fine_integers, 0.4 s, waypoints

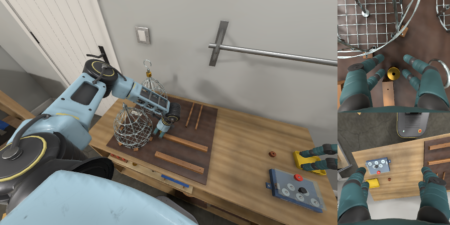R 387 -274 349, 0 0 -100, 0 100 0, 112, tips 19 -66 131, 19 66 131, -19 66 131, -19 -66 131. L 427 277 37, -4 36 -93, 100 10 0, 39, tips 19 28 131, 19 -28 131, -19 -27 131, -19 27 131. Base. Head 30 50. Camera 121 38 663, 55 32 -77, 50 -87 0
38675,-27406,34856,1,-31398,-4,11170,1857,-6587,13115,1857,6571,13121,-1857,6570,13121,-1857,-6571,13121,42706,27730,3700,-19112,-21030,-3544,3883,1858,2753,13092,1857,-2751,13120,-1857,-2735,13097,-1857,2734,13087,0,0,0,5228,8729

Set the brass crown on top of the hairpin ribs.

38647,-27345,34877,1,-31407,-2,11170,1857,-6583,13116,1857,6567,13122,-1857,6567,13122,-1857,-6567,13122,42749,27743,3653,-19238,-21108,-3465,2883,1858,2253,13092,1857,-2251,13120,-1857,-2235,13097,-1857,2234,13087,-19,-9,1,5181,8729
